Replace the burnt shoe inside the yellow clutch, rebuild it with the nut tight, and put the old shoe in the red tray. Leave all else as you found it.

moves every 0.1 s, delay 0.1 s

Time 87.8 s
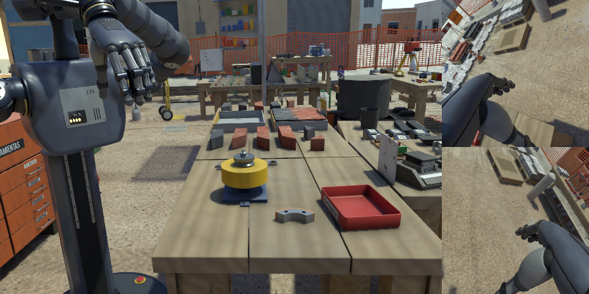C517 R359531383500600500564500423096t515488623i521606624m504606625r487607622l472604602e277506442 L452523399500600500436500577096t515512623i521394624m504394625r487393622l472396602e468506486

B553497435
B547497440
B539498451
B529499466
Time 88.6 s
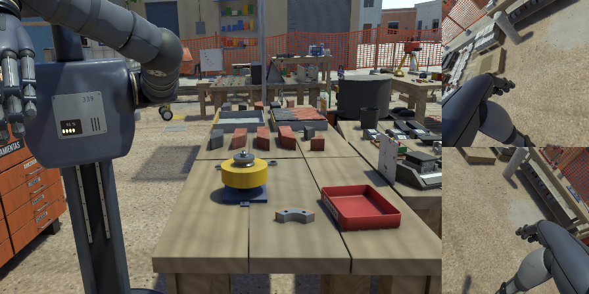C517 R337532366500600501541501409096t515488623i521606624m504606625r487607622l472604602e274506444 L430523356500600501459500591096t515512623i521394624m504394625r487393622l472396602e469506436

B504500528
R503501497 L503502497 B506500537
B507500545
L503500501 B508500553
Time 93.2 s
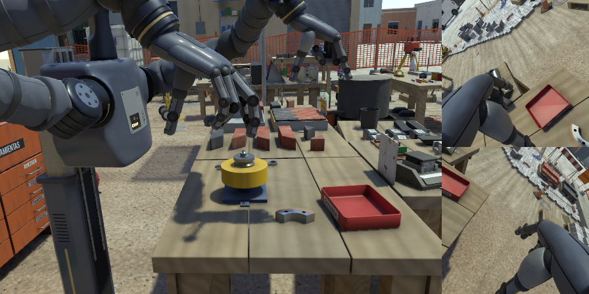C517 R495531372500600500599500485096t515488623i523605624m506606625r489544592l477550598e396506360 L554523446500600500401500514072t515512623i515394624m506456574r490460566l478461560e508506521

Rl500501484
Rr500500498l500501496
Rt500508501i500489501m500492500l500501497 Lt500492502i500508502
R500500500500499500500t500512501i500486501m500488500 L500500500500499500500t500488502i500511502
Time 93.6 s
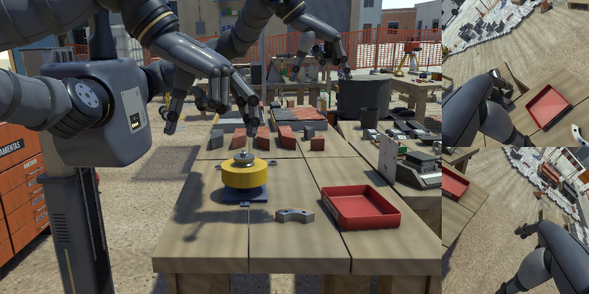C517 R495531372500600500599500485096t515488623i524605624m506606625r490540566l478539561e396506360 L554523446500600500401500514072t515512623i515394624m506456574r490460566l478461560e508506521

Ri500493500m500488500 Lt500489501i500512501e498495501
Rt500505500i500496500m500495500 Lt500491498i500511494
Rt500502500i500499500 Lt500491493i500510490
Rt500508501i500495500m500497500r500501499l501500499 Lt500489487i501512483
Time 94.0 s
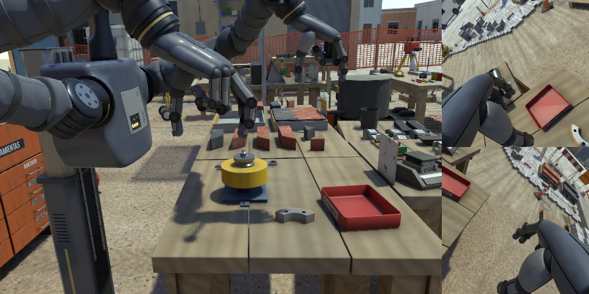C517 R495531371500600500599500486079t515500624i524593625m506593625r490540566l478539560e396506360 L554523445500600500401500514050t515499624i515411624m506456574r490460566l478461560e507505521

Rt500502500i500499500m500498500r500501500l501500500 Lt501489484i501511487
Rt500506500i500498500m500497500r500500499l500500499 Lt501488488i501510493
Rt500498500i500501500m500499500r500500501l500499500 Lt500493496i499498500
R500501500i500501500 Lt500493497i501504498m500500499r500499498l501500499
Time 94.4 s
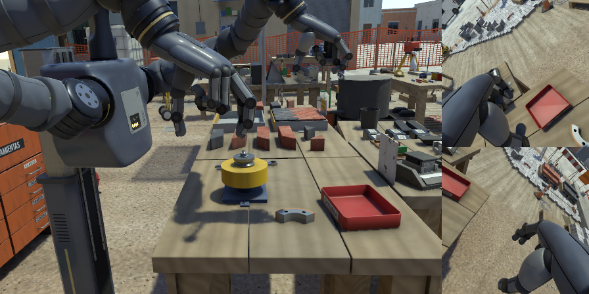C517 R495531372500600500599500486071t515504624i524590625m506591625r490540566l479539559e396506360 L554523445500600500401500514028t517484608i516426608m506456574r490460566l478461560e507505521

R501505500501499500500m500501500l500500501 Lt500497499i500504499m499500500r500499500l501500500
R503511499502497500500e504516493 Lt500498499m500500501
R506518499503496500500e507527489 Li500500501m500500501r500500501
R510525502504494500500e513536487 Lt500495499i501506498m500500498r500500499l500500499
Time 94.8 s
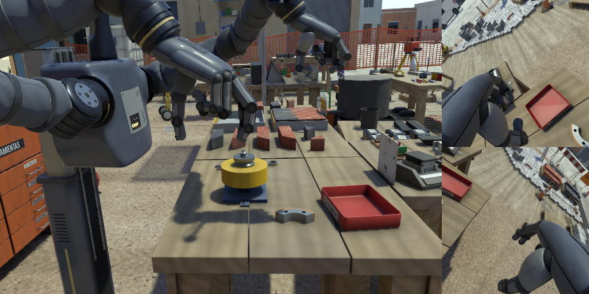C517 R496534371500600501599500488074t515502625i524591625m506591625r490540567l479539560e397509359 L554523446500600500401500514020t516478606i517429607m506456574r490459566l479461560e507505521

R515529508504492500500r500500499e520540487 Lt501500500i500500501m500500499r500501500l500501500
R520530516503489500500e527540488 Li500499501
R524529524501487500500 Lt500502501m500500501r500500501
R528525530500485499500e539536494 Le500500501
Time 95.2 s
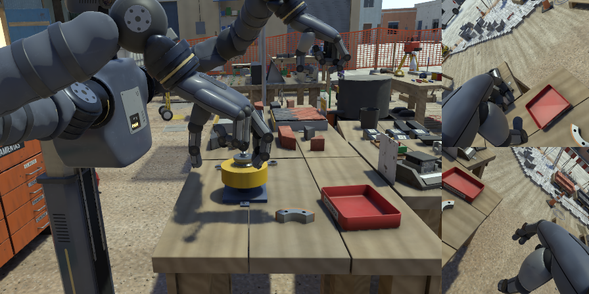C517 R503547376499600507600501503074t515502625i524591625m506591625r490540566l478539560e410530353 L554523445500600500401500514018t517477606i517430608m506456573r490460566l479461560e507505521

R528521535499485499500e543530498 L500500501l500499500
R527514537497485499500e541521500
R523512536496486499500e539515503
R519506531496489498500e532511504
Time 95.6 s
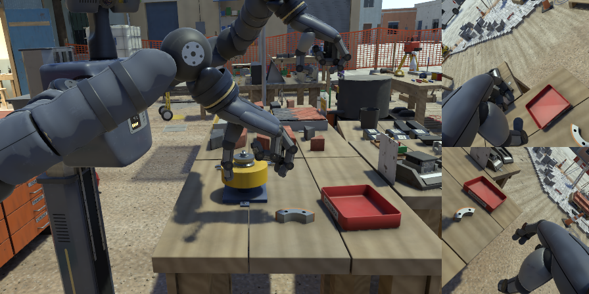C517 R515556392499600504597500526074t515502625i524591625m506591625r490540566l478539560e428541353 L554523445500600500401500514019t517477607i517430608m506456574r490460567l479461560e507505521

R513503523497492499500e522506503
R506501513498495499500
R502501504
hold
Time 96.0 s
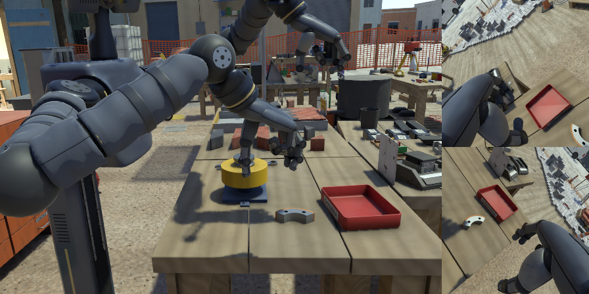C517 R520557400500600500593500537074t515502625i524591625m506591625r490540566l478539560e435542355 L554523446500600500401500514019t517477607i517430608m506456574r490460567l479461560e507505521

hold
hold
R500499501500499500500 L495506505500506500500e506503513
L489513509500512500500e510504528
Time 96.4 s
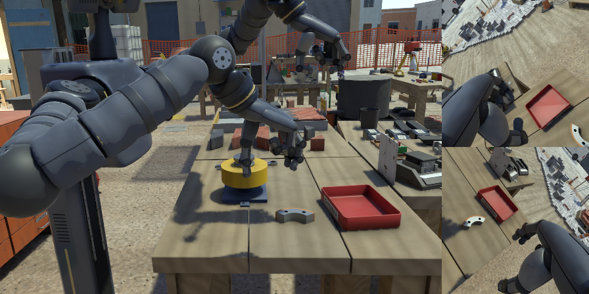C517 R520558400500600500593500537074t515502625i524591625m506591625r490540566l478539560e435542355 L553523446500600500401500515019t517477607i517430608m506456574r490460567l479461560e508505523

R500500501500499500500 L484518514500517500500e513509536
L480522517500521500500e514517539
L479523517500523501500
L480523517500523501500
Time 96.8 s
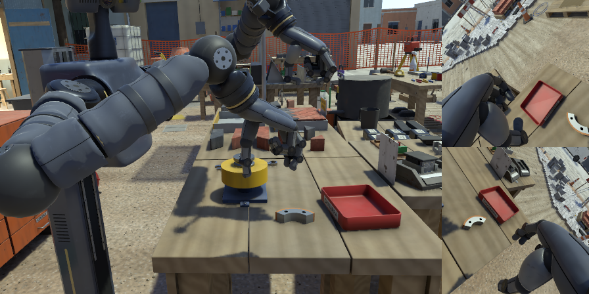C517 R520558400500600500593500538074t515502625i524591625m506591625r490540566l478539560e435542355 L547530451501600500407501537019t517477607i517430608m506456574r490460567l479461560e512509536

L479523516500523501500
L479523516500523501500e506529529
L479523517500523500500
L480523517500523500500
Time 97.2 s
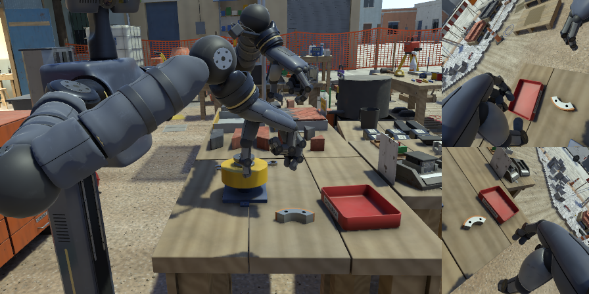C517 R520557400500600500593500538074t515502625i524591625m506591625r490540566l478539560e435542355 L537541458500600500426500567019t517477607i517430608m506456574r490460567l479461560e516520550

L480523517500523501500
L479523516500523501500
L479523516500522501500
L480523516500522501500
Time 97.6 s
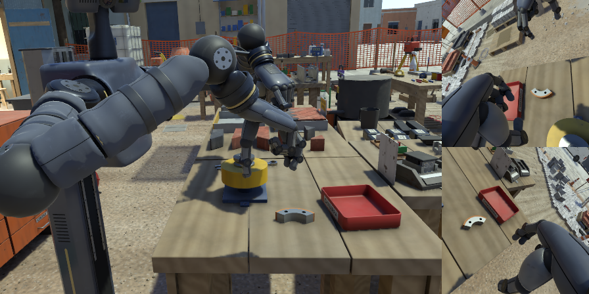C517 R520558400500600500593500538074t515502625i524591625m506591625r490540566l478539560e435542355 L527552466500600500458500591019t517477607i517430608m506456574r490460567l479461560e515534564

L480524517500523500500
L479524517500523500500
L480522516500522501500
L482520515501521501500
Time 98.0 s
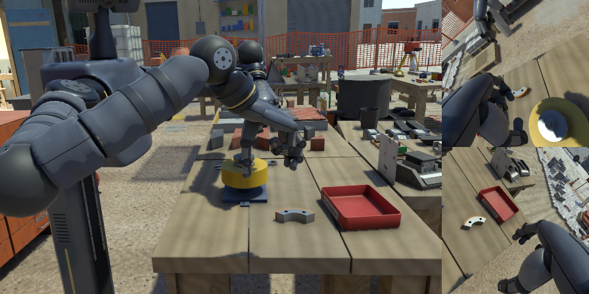C517 R520558400500600500593500538074t515502625i524591625m506591625r490540566l478539560e435542355 L518563473500600499491501600019t517477607i517430608m506456574r490460567l479461560e512544572

L485517512501517500500
L489512508500512500500
L494506504500506500500
hold
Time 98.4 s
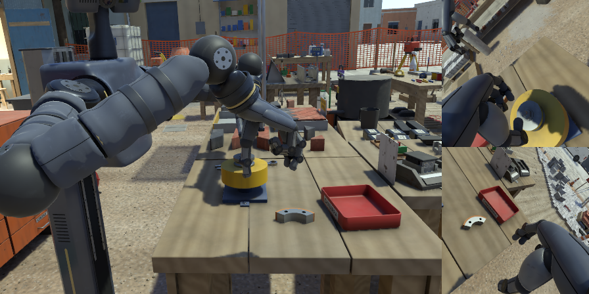C517 R520558400500600500593500538074t515502625i524591625m506591625r490540566l478539560e435542355 L512569477500600500514500599019t517477607i517430608m506456574r490460567l479461560e510548575

hold
hold
L500503500500519500500
L500506500500537500500
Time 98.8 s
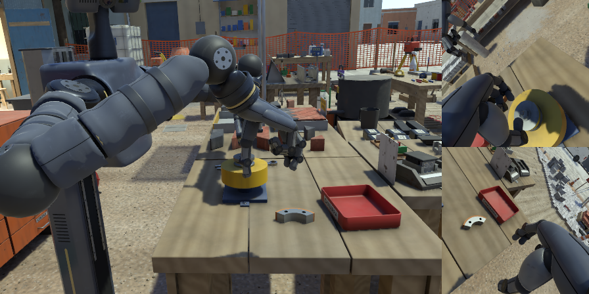C517 R520558400500600500593500538074t515502625i524591625m506591625r490540566l478539560e435542355 L512569477501600500518500598019t517477607i517430608m506456574r490460567l479461560e510548575

L500508498500544501500
L500507498500544500500
L500507499500542500500
R499499500 L499507500500537500500e505497470
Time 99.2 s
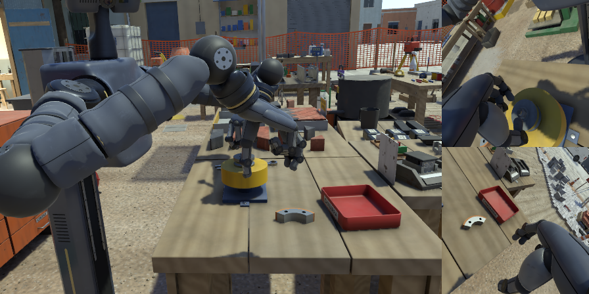C517 R520558400500600500593500538074t515502625i524591625m506591625r490540566l478539560e435542355 L512573477500600500574500567019t517477607i517430608m506456574r490460567l479461560e513551564

L499509500500522500500
L500511500500508499500
L500511500
L500509501
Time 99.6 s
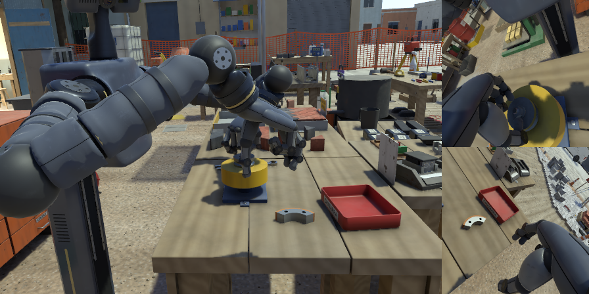C517 R520557400500600500593500538074t515502625i524591625m506591625r490540566l478539560e435542355 L511577477500600500590500543019t517477607i517430608m506456574r490460567l479461560e514552555

L500505500
hold
hold
hold
L501497500500499500500t501495500i501505500
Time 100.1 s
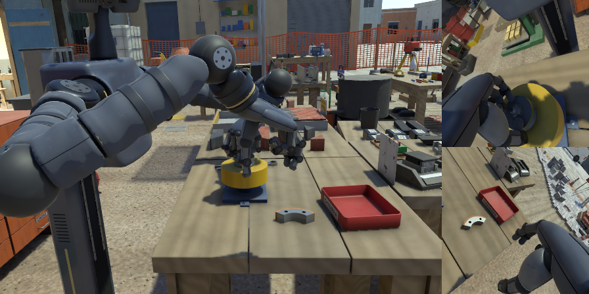C517 R520557400500600500593500538074t515502625i524591625m506591625r490540566l478539560e435542355 L511579477500600500590500544019t517477607i517430608m506456574r490460567l479461560e514552556

L502495500
L502496500500498500500i500505500
Lt500498500i500505500
L500500500500498500500i500505500
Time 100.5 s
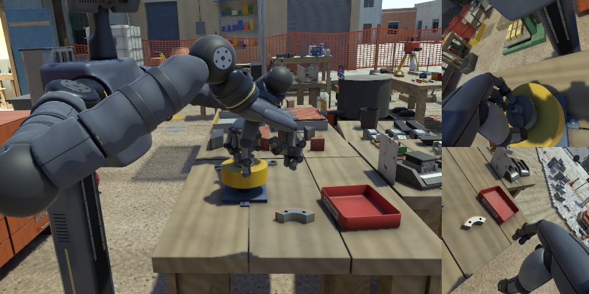C517 R520557400500600500593500538074t515502625i524591625m506591625r490540566l478539560e435542355 L512577477500600500589500546011t518472607i518435608m506456574r490460567l479461560e514552556

Lt500498500i501505500
L499500501500499500500t500497500i501505500
L500500501500498500500t500496500i500505500
Lt500496500i500500499
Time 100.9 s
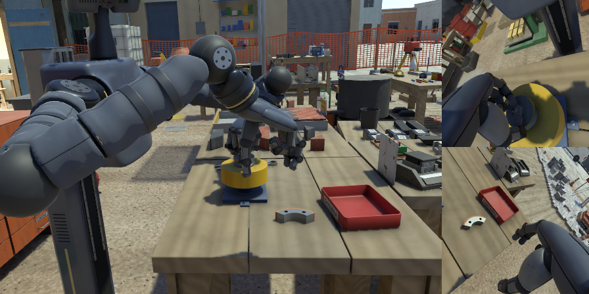C517 R520557400500600500593500538074t515502625i524591625m506591625r490540566l478539560e435542355 L512577477500600500588500548006t517469607i518440609m506457574r490460567l479461560e514552557

L501500500500497500500t500500499i500502499
L501500500500491500500t500497498i501506497m500500499r500500498l500500499
L500500500500483500500t501493496i502510495m500500497r500500497l500500497
L501500501500473500500t501490495i502512493
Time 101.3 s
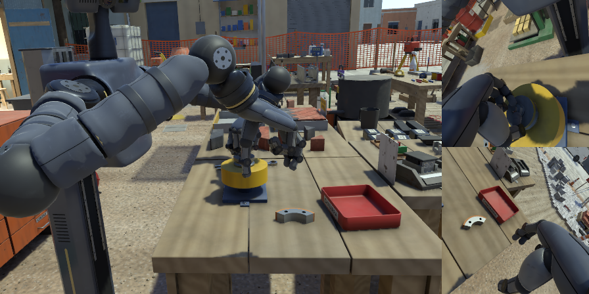C517 R520557400500600500593500538074t515502625i524591625m506591625r490540566l478539560e435542355 L512577476500600500580500560005t517468606i518440608m506456573r490460565l479461558e513552560

L501501501500465500500m500500497r500500497l501500497
L501501502500459500500t501490495i503513493m500500497r500500497e493498533
L501501502500456500500m500500497r500500497l501499498
L500501502500456500500m500500497r500500497l500500498
